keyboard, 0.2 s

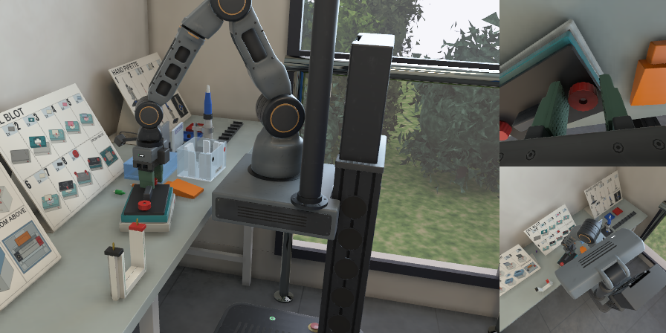R -243 532 1212, -1 100 0, 28 0 96, 38. Base. Camera 605, 1 37 93, 100 -4 0

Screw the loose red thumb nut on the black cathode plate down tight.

> w1 q9 x17
